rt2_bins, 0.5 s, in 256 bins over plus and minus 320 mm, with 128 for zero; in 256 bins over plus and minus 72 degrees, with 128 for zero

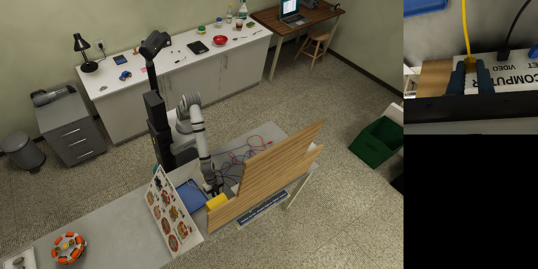R -83 -619 105, 0 -50 -86, 100 -3 1, 16. Base. Camera -477 -1093 1481, 33 53 -78, 85 -53 -1

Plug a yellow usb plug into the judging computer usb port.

0 128 121 115 127 129 128 255 128 128 128
